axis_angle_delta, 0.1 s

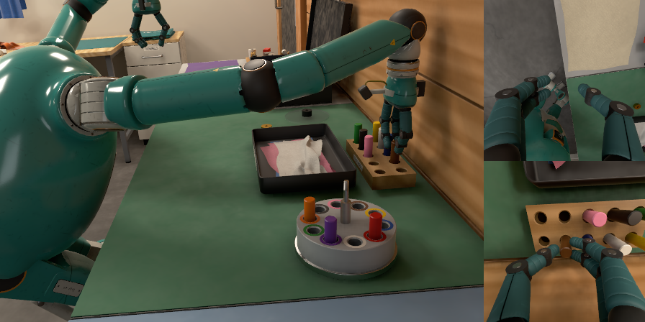R 575 -586 71, 0 1 -100, 54 84 1, 15, tips 0 -16 145, 12 16 146, -12 15 147. L 426 245 232, 1 0 -100, 71 -71 0, 42, tips 0 30 146, 12 -29 147, -12 -29 146. Base. Camera -164 -1115 433, 51 76 -40, 81 -58 -7

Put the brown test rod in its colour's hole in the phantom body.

right position: 0.0 0.0 0.0; gripper: 0.7; thumb: 0.0 0.5 0.0; index: 0.0 -0.4 0.0; middle: 0.0 -0.6 -0.1
left gripper: 4.2; thumb: 0.0 0.0 0.0; index: 0.0 0.0 0.0
base: 0.0 0.0 0.0
